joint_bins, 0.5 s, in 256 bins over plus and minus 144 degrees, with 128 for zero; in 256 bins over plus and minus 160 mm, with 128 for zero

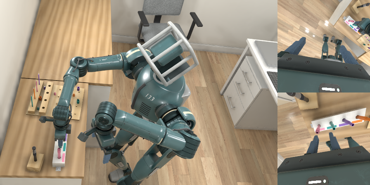R joints 90 9 -91 71 -90 89 -97, 519 1 164, 1 0 -100, -35 -94 -1, 34. L joints 148 39 -125 83 -49 102 -145, 440 254 450, 0 0 -100, 0 -100 0, 110. Torso joints 401. Base. Camera 735 791 1428, -41 -55 -72, -89 42 19

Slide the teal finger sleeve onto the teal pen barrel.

128 146 128 151 128 128 134 79 128 128 128 128 128 128 128 255 130 128 128 128
